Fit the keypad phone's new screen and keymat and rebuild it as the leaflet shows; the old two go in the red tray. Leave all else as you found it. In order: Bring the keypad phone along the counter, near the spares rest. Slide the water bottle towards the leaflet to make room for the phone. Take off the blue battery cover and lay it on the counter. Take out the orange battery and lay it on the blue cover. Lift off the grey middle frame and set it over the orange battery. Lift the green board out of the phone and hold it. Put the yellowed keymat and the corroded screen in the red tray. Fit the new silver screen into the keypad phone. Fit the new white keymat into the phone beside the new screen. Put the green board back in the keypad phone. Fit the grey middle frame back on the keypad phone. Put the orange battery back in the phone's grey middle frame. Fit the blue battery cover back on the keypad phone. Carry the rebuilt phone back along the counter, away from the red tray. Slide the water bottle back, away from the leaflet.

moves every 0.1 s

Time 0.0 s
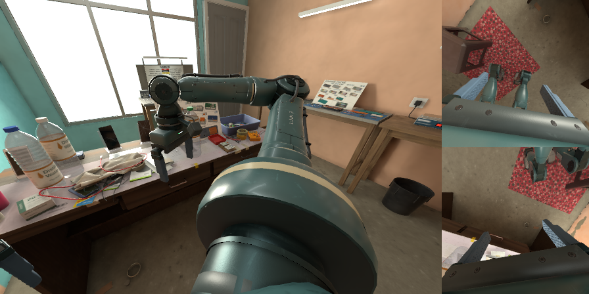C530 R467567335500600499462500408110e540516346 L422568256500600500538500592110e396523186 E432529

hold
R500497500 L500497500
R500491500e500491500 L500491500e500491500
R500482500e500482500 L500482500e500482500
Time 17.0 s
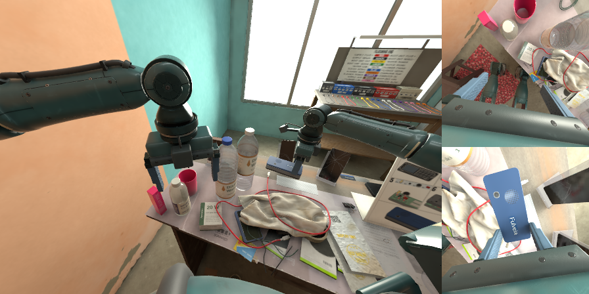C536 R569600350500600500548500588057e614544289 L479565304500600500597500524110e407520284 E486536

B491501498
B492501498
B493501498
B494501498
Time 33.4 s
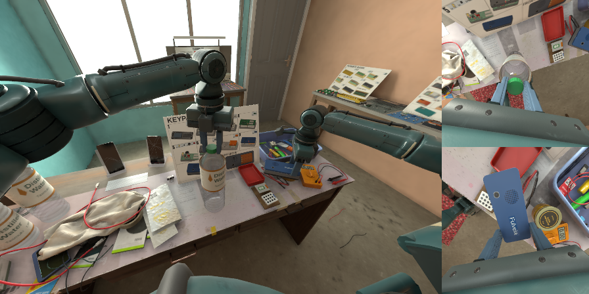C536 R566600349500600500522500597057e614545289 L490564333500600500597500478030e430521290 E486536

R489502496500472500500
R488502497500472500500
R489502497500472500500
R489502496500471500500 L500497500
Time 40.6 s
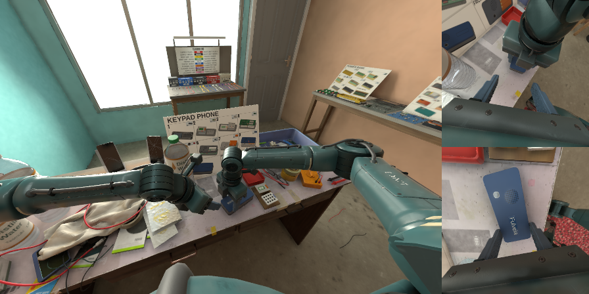C536 R505625328500600500560500420057e579557314 L489604319544581539568498427068e393552277 E486536

L515541504506507494500e505533495
L512535504506506495500e505525496
L507525503504504497500e504517497
L505516502502502499500
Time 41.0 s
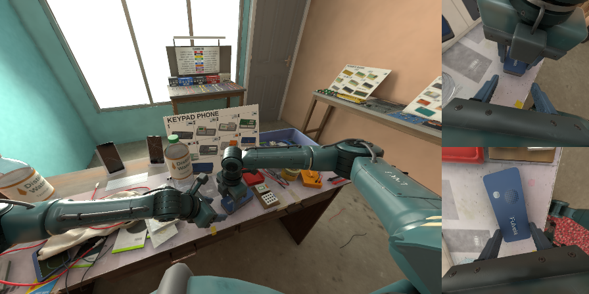C536 R505625328501600500560500420057e579557314 L495619320554574541561499421068e395563275 E486536

L502507501501501499500
hold
hold
hold
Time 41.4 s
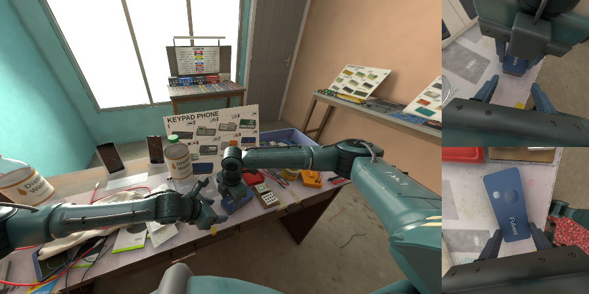C536 R505625328500600500560500420057e579557314 L495621320555573541560500420068e396565275 E486536

L501502504500501500500
L503505507500503500500
L505508510500504500500
L507511512500504500500
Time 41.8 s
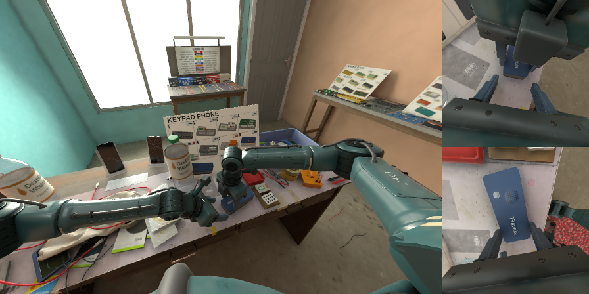C536 R505625328500600500560500420057e579557314 L497624324556573538557500418068e398564276 E486536

L508511510501503500500
L508510506
L507509504
L506507504
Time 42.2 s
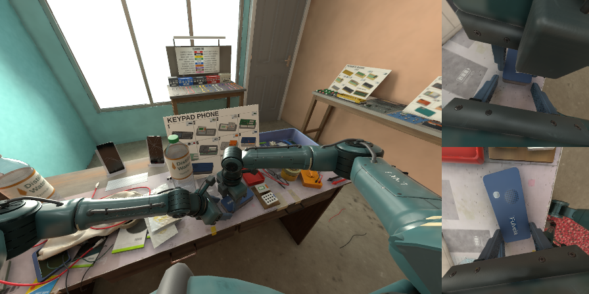C536 R505625328500600500560500420057e579557314 L500628326557573538555500417068e402566278 E486536

L503504502
hold
hold
L500501501
L501502501499500500477
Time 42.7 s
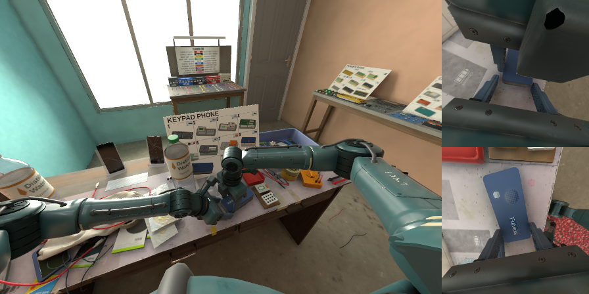C536 R505625328500600500560500420057e579557314 L501629327557573538555500417068e403567279 E486536

L501502500
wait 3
R500500500 L500502501
R500498500 L500503501
R500497500 L500505501
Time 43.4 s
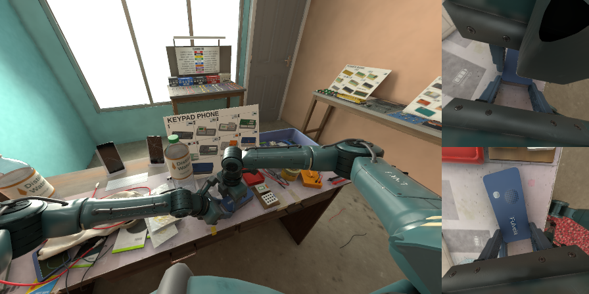C536 R505625328501600500559500420057e579557314 L501629327557573537555500416057e404567279 E486536

R500496500 L499506501
R499495500 L499507501
R500497500 L499509501
R500497500 L499510500
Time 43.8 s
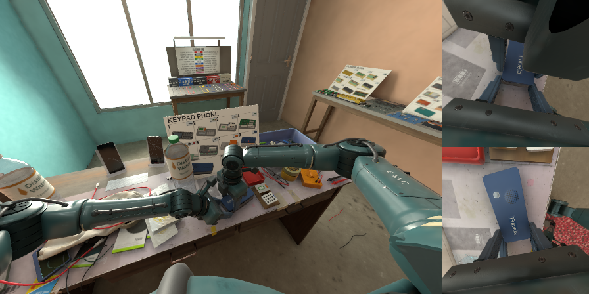C536 R505623328500600500560500420057e579556314 L501629327558572538555499416057e403567279 E486536

R500497501 L499511500
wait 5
R501501501
hold
hold
R500501501
hold
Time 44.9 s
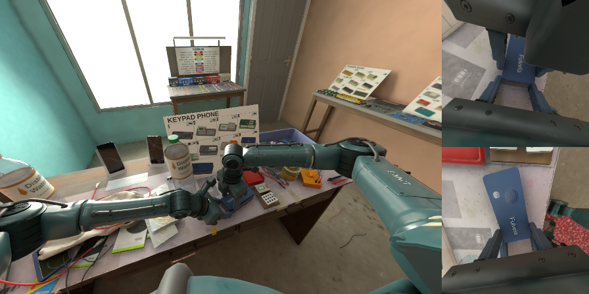C536 R505622329500600500560500420057e579556314 L501629327559571538555499416057e403568279 E486536

hold
R499497502 L499508500
R497494504 L499504500
R493497510 L499502500
R488501516 L499500500499500502511
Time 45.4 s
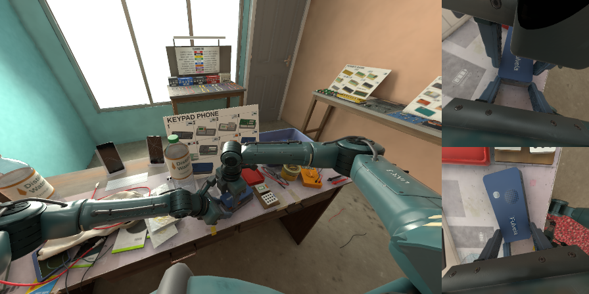C536 R504621331500600500560500420057e578556315 L501629327558572538555500416057e403567279 E486536

R482505524
R478507528e471500508
R479509527 L500499500
R483509523 L499499500
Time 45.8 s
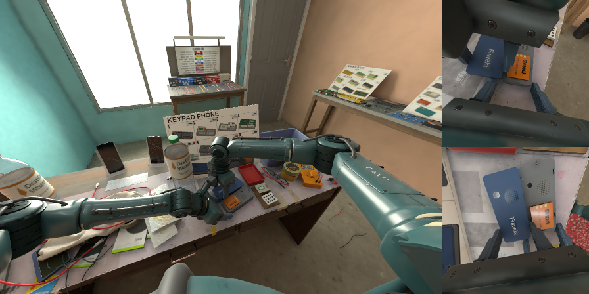C536 R495624341501600499560499420057e566556317 L500629327557573537555500417068e403566279 E486536

R489513515 L498496498
R495515508 L495493496500500500462
R499512502 L492486494
R500507500 L489481493
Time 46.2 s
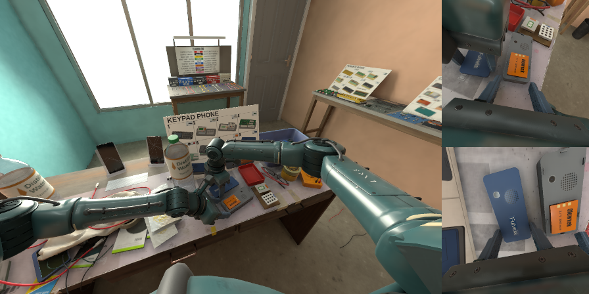C536 R492629345500600500560500420057e561559318 L498625325557573537555500416054e400565278 E486536

R500504500 L489478493e487483497
R500504500 L492478495
L496483497
L498489498500500501500
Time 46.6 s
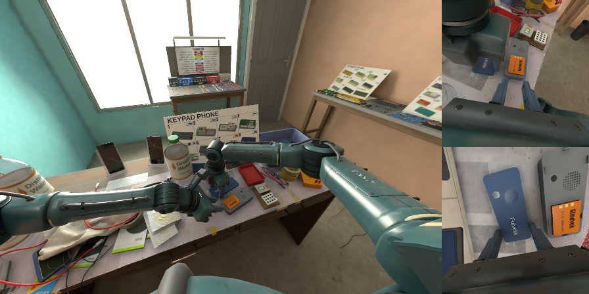C536 R492630346501600500560500420057e561560318 L495617323557573537555500417030e395558277 E486536

L499495499
hold
hold
R500502500500500501511
